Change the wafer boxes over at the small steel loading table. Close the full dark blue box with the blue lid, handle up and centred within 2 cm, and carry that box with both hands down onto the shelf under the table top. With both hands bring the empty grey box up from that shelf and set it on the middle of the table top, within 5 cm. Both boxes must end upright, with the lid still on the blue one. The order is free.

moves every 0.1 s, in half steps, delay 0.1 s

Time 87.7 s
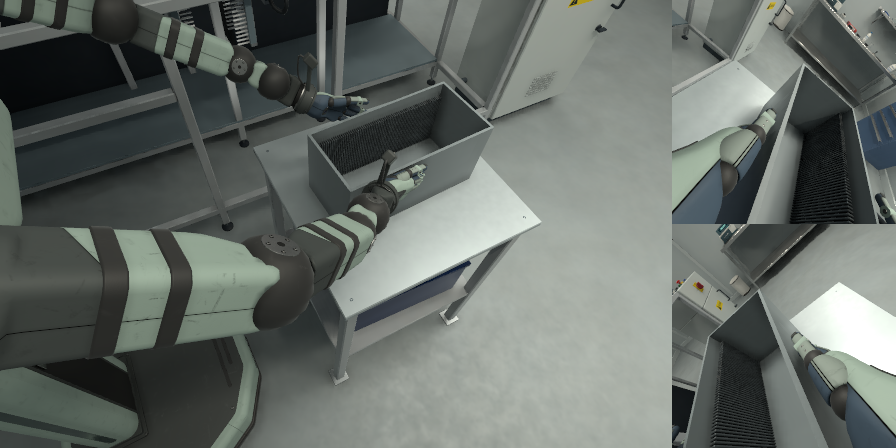C557 R532649386483517597587550506018t547587563i520614588m506621593r485615589e483588291 L516648411571517431447449432019t547413562i520383586m505379594r487387590e407594415

R503486453503498499500i502504496r500502497 L460484525499500497500i502496496r499502501
R488482446500500500500i503506495m499493504r501506493 L447480519500498500500r499491493
R464472443i503506494m499511494 L432472501502500501500m498485491r499489491
R438462444i502504496m498520487r501506494e524472409 L421462481i501497496m498480486e416484536
R424456443i501502497m499518487e515474409 L412454471m498482486r500493493
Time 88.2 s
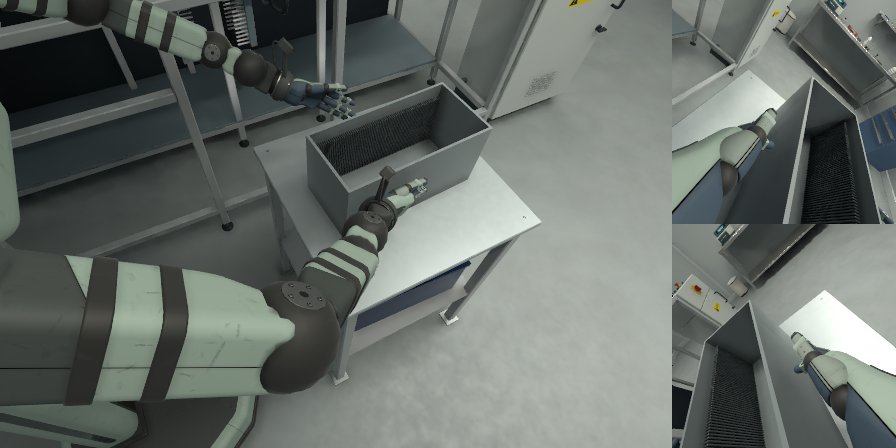C557 R528644373484518597587550505015t547587563i522619584m505610601r485617588e489583277 L503643414571518432447450431016t547413562i522380583m505388601r485384588e394591423

R420450443m499511491r500503496e509472415 L407450468m499490491
R422450444m500508492r500502497e503472425 L409452469i500499498m500493493
R426456449r500503496e498476433 L416456473m500495495
R441464458r500503496e495484450 L434464477i500499499
R457474470r500503497 L452474483i500498498
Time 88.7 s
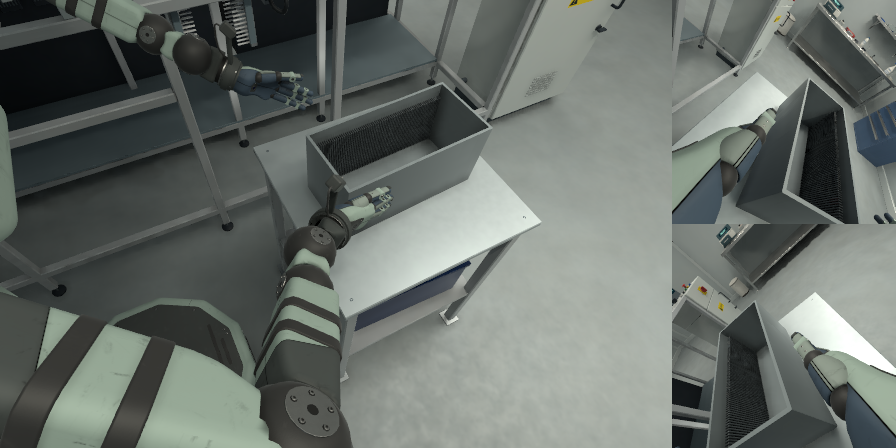C557 R508632359484518597587549506024t546587563i522619583m504628587r486620585e491576255 L480631406571518432447450431024t546413562i522381583m504372586r485379582e371582431

R479486485 L476486490i500498497
R493496496r499503497
Rr499502497 Li500499498
Li500499499
Li500498498
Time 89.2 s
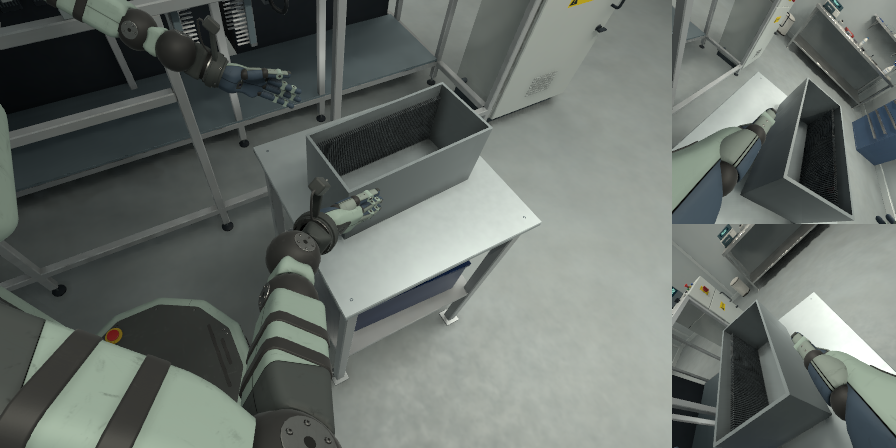C557 R505629357483518597587549506024t546587563i522619583m504629586r485622582e490574250 L475629405571518432447450432024t546413562i522381583m504371586r485379582e366578432

Rr500501499
Li500498498
L498498499
Rr500501498
hold
hold
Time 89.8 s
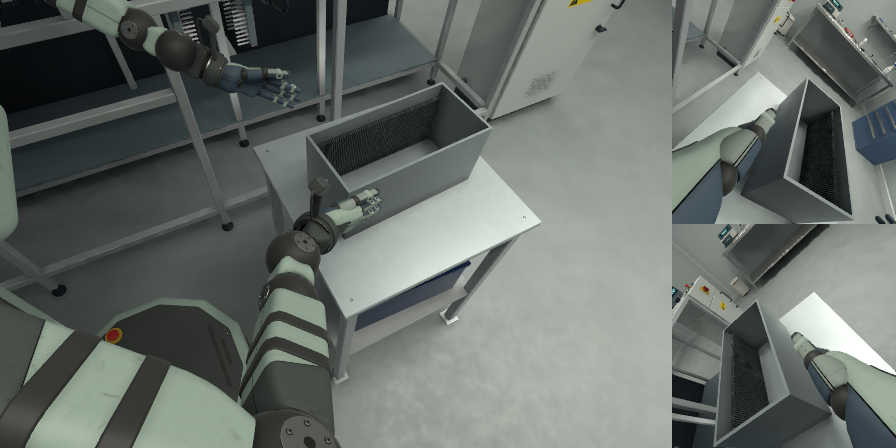C557 R504629357483517597587549506024t546587563i522619583m504629586r485622582e490574250 L475628405571518432447450432025t546413562i522379581m504371586r485379582e366578432

Rr500501499
Rr500502498
Rr500501498
Rr500502498
Rr500500499
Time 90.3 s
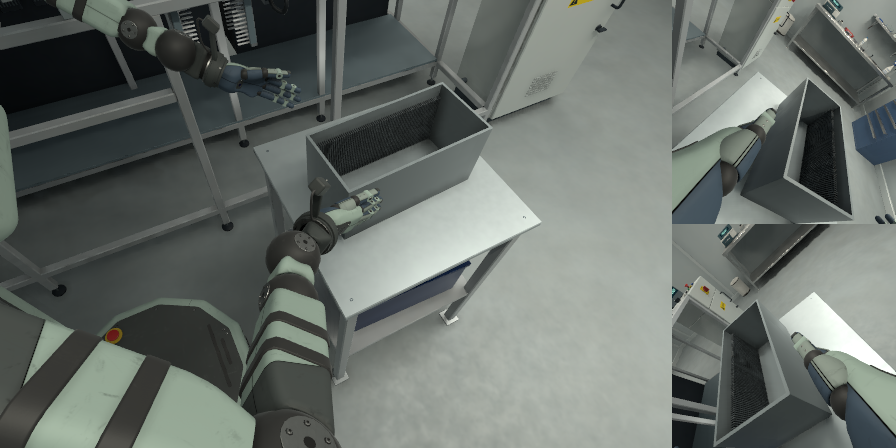C557 R504629357483517597587549506024t546587563i522619583m504629586r485622582e490574250 L475628405571518432447450432025t546413562i522379581m504371586r485379582e366578432

hold
Rr500499501
done
